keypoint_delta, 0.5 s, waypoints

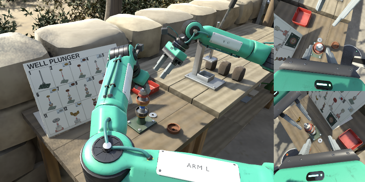R 119 431 834, -53 83 -16, -28 0 96, 62. L 44 464 749, 35 82 45, 79 0 -61, 48. Camera 654, 3 54 84, 100 -5 0

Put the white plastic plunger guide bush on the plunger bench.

R500500499500499501500499501 L508510511499499500499499499
